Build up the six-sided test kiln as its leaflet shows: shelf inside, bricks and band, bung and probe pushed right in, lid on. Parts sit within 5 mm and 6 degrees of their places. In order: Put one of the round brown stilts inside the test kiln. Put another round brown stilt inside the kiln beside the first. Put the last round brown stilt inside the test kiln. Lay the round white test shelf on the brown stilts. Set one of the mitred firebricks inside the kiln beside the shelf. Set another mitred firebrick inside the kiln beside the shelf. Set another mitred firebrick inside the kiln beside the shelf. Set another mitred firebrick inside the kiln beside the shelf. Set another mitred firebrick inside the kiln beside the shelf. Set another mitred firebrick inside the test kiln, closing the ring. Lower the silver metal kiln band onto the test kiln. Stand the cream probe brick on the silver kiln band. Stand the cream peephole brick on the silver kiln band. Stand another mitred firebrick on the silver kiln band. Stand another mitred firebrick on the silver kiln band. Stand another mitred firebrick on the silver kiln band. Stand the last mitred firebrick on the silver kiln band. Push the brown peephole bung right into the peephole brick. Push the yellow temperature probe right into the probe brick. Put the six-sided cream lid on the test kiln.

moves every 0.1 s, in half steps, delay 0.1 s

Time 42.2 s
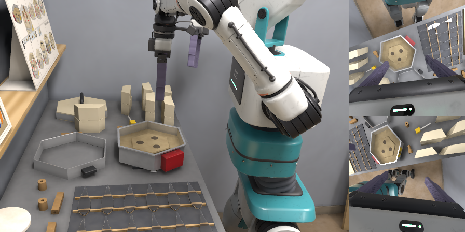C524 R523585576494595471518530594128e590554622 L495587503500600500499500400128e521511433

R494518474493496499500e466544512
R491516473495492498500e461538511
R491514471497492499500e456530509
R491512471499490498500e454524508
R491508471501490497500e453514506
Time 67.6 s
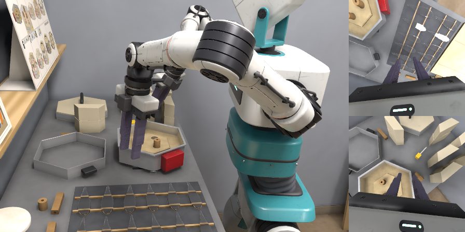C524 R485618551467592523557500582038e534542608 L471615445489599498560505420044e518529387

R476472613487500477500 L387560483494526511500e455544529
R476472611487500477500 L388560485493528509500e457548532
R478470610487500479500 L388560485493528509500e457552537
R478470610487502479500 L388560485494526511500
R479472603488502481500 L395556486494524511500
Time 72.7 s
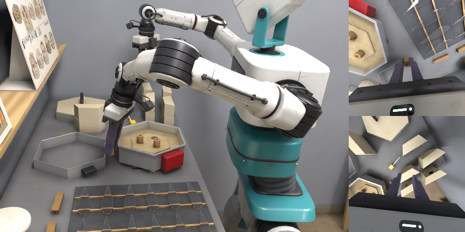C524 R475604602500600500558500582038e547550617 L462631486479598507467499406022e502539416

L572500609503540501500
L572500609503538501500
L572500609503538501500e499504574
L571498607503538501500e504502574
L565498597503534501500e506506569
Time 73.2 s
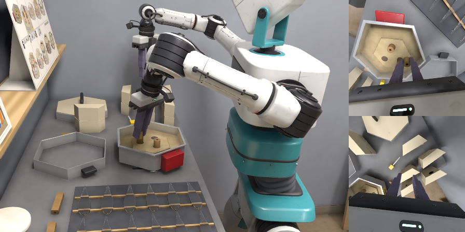C524 R474604602500600500558500582038e547550617 L481630516482597515435500424022e502540435

L555500583503530503500
L538500558503520503500
L523498536503512501500
L509498516
L501500504
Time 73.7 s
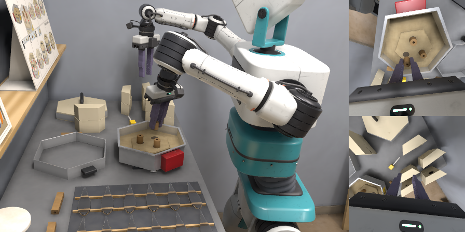C524 R475604602500600500558500582038e547550617 L491630530483597520423500436022e503541445

hold
hold
L498508501500502500500
L498516501
L498528501
L500534500
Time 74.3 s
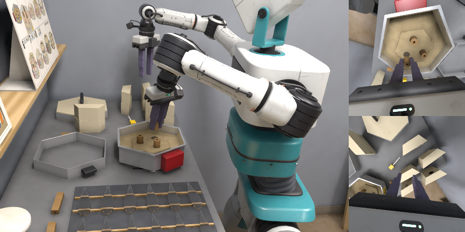C524 R474604602500600500558500582038e547550617 L491633530484597520423500437022e503544446

L500532500
L500526500
L500518500
L500512500
hold
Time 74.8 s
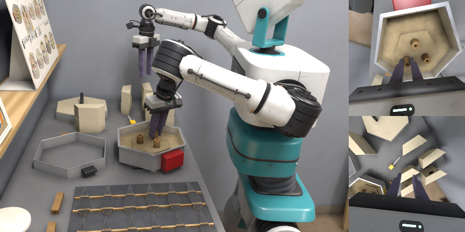C524 R474604602500600500558500582038e547550617 L491640530484597520423500437022e502547447

L500502500
hold
hold
L500500500500500500516
hold
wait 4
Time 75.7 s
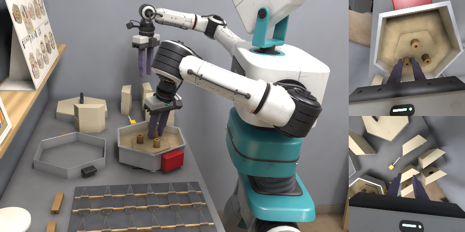C524 R475604602500600500558500582038e547550617 L491641530483597520423500437038e502547447

L501494497
L502482495
L500464485500496500500
L496444469498490501500
L481448443494478500540e508452462
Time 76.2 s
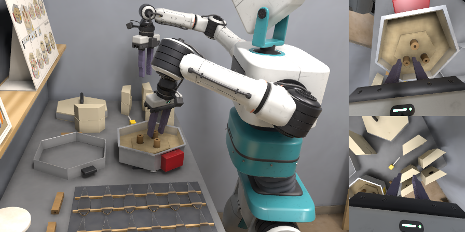C524 R474604602500600500558500582038e547550617 L491635528483597520424500435038e502542443

L457468414490464502540
L440488395489452504540
L436498388490448506540
L434500389491448510540
L434500391492448512540e508478462
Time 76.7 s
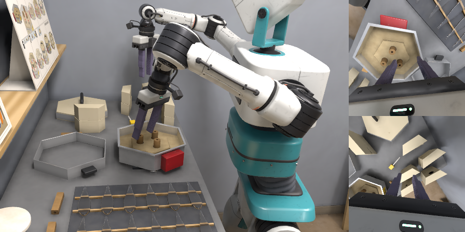C524 R474604602500600500558500582038e547550617 L477629502474597503455491411089e504533430

L434500391492450512529e510480466
L434500391493450516500e509486468
L434498391494450517500e507488469
L434498391495450519500e506492472
L433498391496452523500e503500469
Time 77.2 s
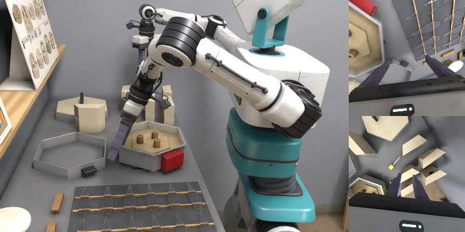C524 R474604602500600500558500582038e547550617 L459628472464592483504483401128e506530421

L434498391497454525500e492526449
L434498391500454526500e489540442
L434498391500454528500e491544445
L433498393500458528500e492546449
L430502397500464526500e496546452
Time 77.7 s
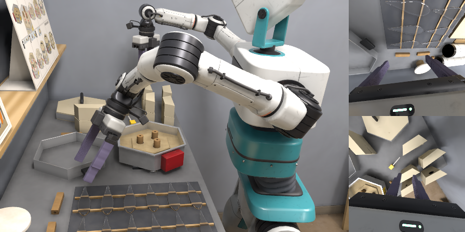C524 R474604602500600500558500582038e547550617 L441628441455582464550490414128e504540406

L427510400500472522500e496544463
L421516407500480517500e497552465
L423518417501488513500e496550474
L431522431
L446518453499500503500
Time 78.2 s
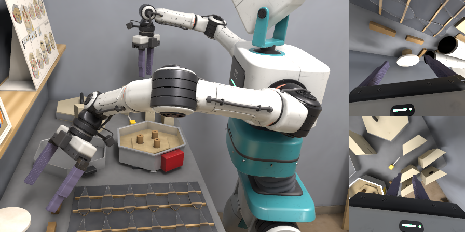C524 R474604602500600500558500582038e547550617 L420632415451575455568500427128e503552398

L465512471
L480506487
hold
hold
hold
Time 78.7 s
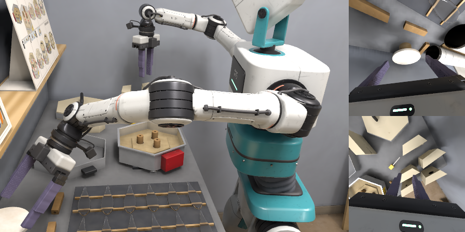C524 R475604602500600500558500582038e547550617 L414634409451574454568500427128e502555398

hold
hold
L492508497
L485518489
L478530483
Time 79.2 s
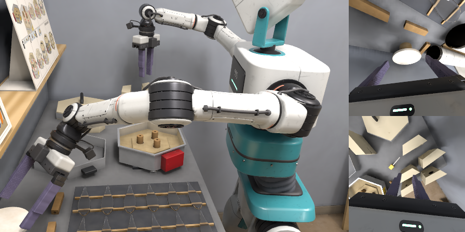C524 R475604602500600500558500582038e547550617 L412636408451574455568500426128e502556399

L477534479
L481528484
L487518490
L494508496
hold
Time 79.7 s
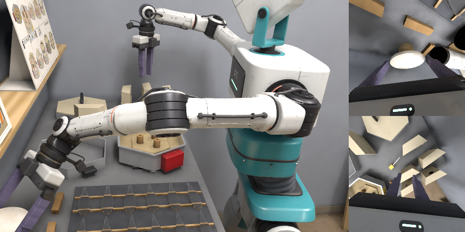C524 R474604602500600500558500582038e547550617 L408642404451574455568500427128e501562401

hold
L500500500500500500460
L500500500500500500460
L500500500500500500460
hold
L500500500500500500460
L500500500500500500490
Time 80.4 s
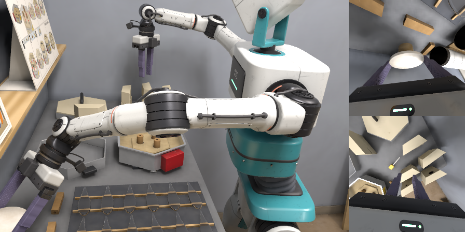C524 R475604602500600500558500582038e547550617 L408642404451574455568500426112e501562401

L500500500500500500490
L500500500500500500490
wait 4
L507490508
L516478517500502500500
L529462536502504499500
L547458557501508497500
L561468581502516495500
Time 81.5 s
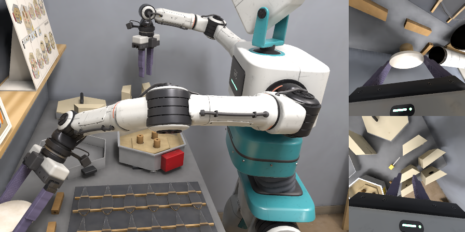C524 R474604602500600500558500582038e547550617 L412637410450575456566500425112e502555398

L568484600503524490500
L571492607503528490500
L572494609503530492500
L573496611504532494500
L573496611504532494500e497480520
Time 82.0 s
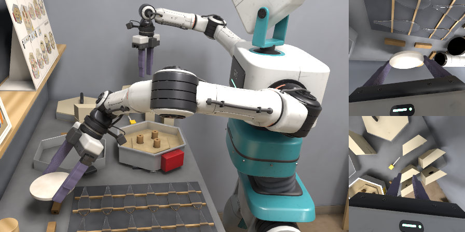C524 R474604602500600500558500582038e547550617 L431633438446579471545499411112e504548399

L573496611502532495500e495480530
L571494612503532497500e493486535
L573496611504532499500e492490540
L573494611502532499500
L572494609503532501500
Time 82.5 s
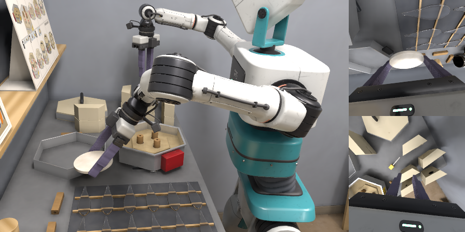C524 R475604602500600500558500582038e547550617 L451632468442581491516500401112e501545409

L570494610503532503500
L572496609501532504500
L572494609500530504500
L572492609500530506500
L571492607503532507500
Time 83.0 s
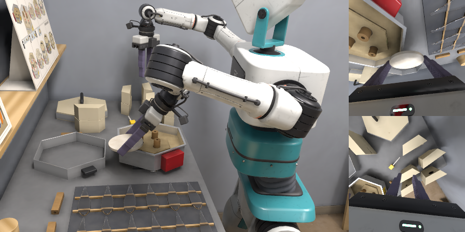C524 R474604602500600500558500582038e547550617 L471630499439579509487501401112e500544429

L563494598503528507500
L553494582501522508500
L538496558500516506500
L522496534501510504500
L510498515
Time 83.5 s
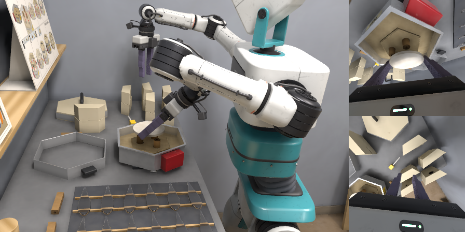C524 R475604602500600500558500582038e547550617 L485629521437574522466500406112e502545444

L503500503500502500500
hold
hold
L499508498
L499518498
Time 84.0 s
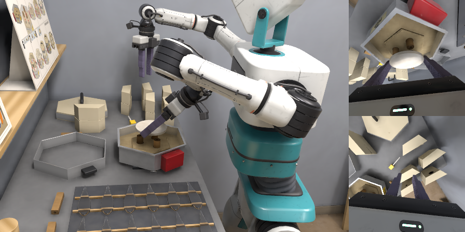C524 R474604602500600500558500582038e547550617 L486629522437574524465500406112e502545444

L500526500
L498526501
L500522500499500498500
L502514499
L502506499
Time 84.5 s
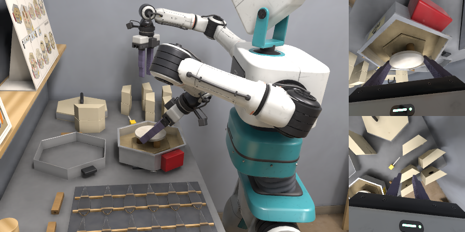C524 R474604602500600500558500582038e547550617 L486635522438575523465500406112e501549446

hold
hold
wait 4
L503502501500500500516
hold
L500502500
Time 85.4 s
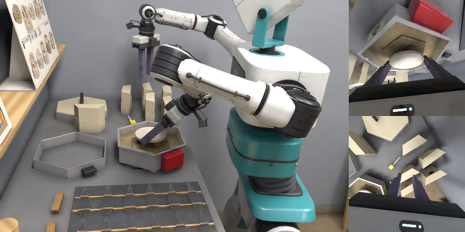C524 R475604602500600500558500582038e547550617 L486636522437574523465500406112e501549446

hold
hold
hold
R502506499500508500520 L500494500
R506514498500522500500 L500482500
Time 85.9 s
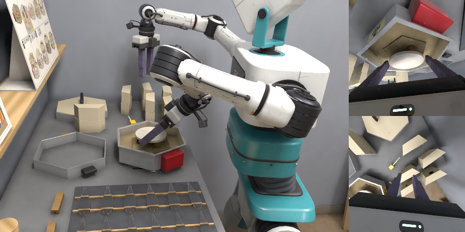C524 R475604602500600500558500581038e547550617 L486636522438575523465500406128e501549446

R512530497500542500500 L501464493499500498500
R518546497500564500500e519512510 L502442484499500496500
R520556496500578500500e522514511 L504438457496500491500
R521556494500582500500e522520511 L508448423493500483500
R519550494500572500500e519520510 L511462399493500477500
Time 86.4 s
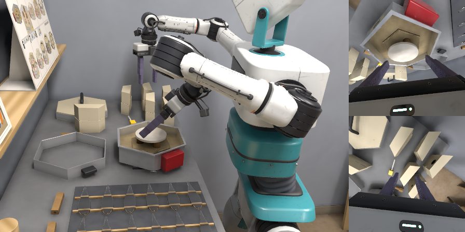C524 R479615601500600500592500540058e552554620 L487623515442578522465500406128e502539432

R514536497500552500500e516512507 L513472387492500475500
R507520497500530500500 L512476385490500474500
L514478384490500474500
L514478384490498474500
L513480383490498474500e549500392
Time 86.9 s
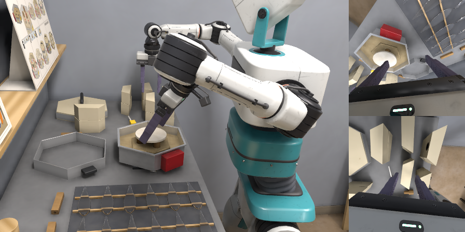C524 R481622600500600500600500507058e553556620 L490615484461591515464501407128e509536398

L513478383490500474500
L513476383487500473500
L513476383487500473500
L514476384490500474500
L514478391490498476500e554514442
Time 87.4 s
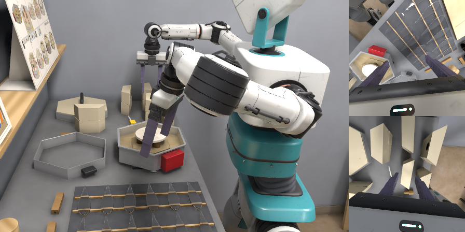C524 R481622600500600500600500507058e553556620 L494609452484599507464501407128e524540372

L511480405489498478500
L508486430491500484500
L505492455494500490500
L502496473495500493500
L500498489
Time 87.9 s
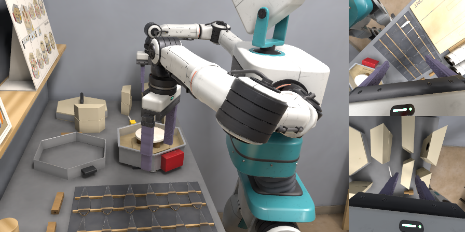C524 R481622600500600500600500507058e553556620 L497605432499600501464501407128e532543365

hold
hold
hold
hold
L497500499
hold
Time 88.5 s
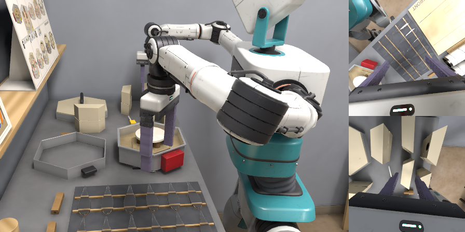C524 R481622600500600500600500507058e553556620 L496604432500600500464500407128e532543365

hold
hold
R500510500
R499518498
R499528498
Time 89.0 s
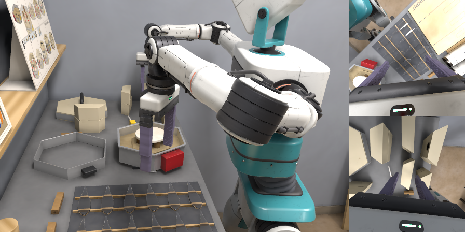C524 R481624600500600500600500507058e553556620 L496604432500600500464500407128e532543365

R497532499
R499528498
R500518500
hold
R500502500
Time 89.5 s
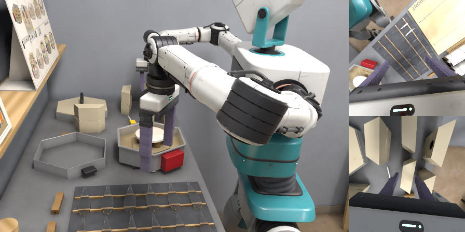C524 R481630600500600500600500507058e553557620 L496604432500600500464500407128e532543365

R500500500501500502460
R500500500501500502460
R500500500500500500460
hold
R500500500500500500460
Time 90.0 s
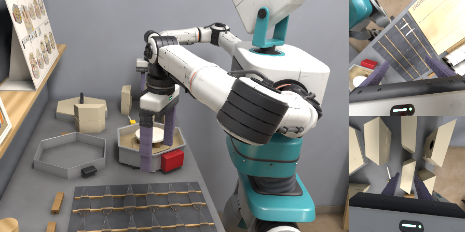C524 R481630600500600500600500507040e553557621 L496604432500600500464500407128e532543365

R500500500500500500490
R500500500500500500490
R500500500500500500490
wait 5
R500486500
R500474496500498500500
R506462472500484500500
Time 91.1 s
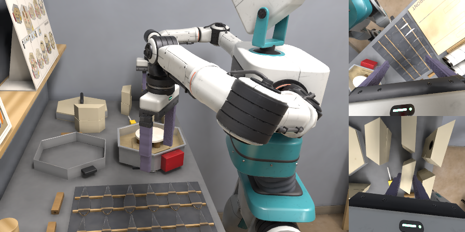C524 R481627600500600500600500508040e553557621 L496604432500600500464500407128e532543365

R513458445500468500500
R518468415500452500500
R526484393500440500500
R529492385499436498500e471476486
R528490383499434498500e459468478
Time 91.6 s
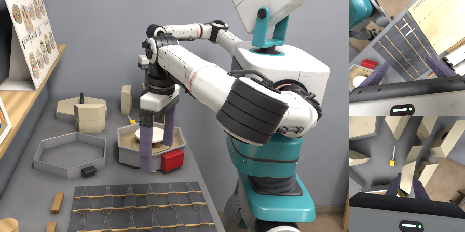C524 R487621576499600501585500552040e549553618 L496604432500600500464500407128e532543365

R528488381499434498500e454468476
R528490383497434499500e448468467
R525492397497442499500e449470464
R520492416498454501500e456476466
R513496441497468499500
